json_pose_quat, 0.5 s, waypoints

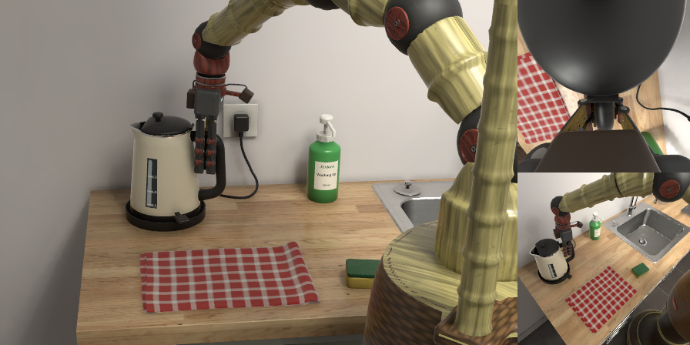R 783 -236 1042, 4 4 -100, 52 -85 -1, 17. Camera -362 1112 1746, 55 -74 -38, -80 -60 2
{"arm": {"position": [0.783, -0.236, 1.042], "rotation": [0.013, -0.962, -0.271, -0.023], "gripper": 0.017}}

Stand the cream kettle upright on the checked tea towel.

{"arm": {"position": [0.787, -0.237, 1.049], "rotation": [0.013, -0.961, -0.272, -0.041], "gripper": 0.000}}
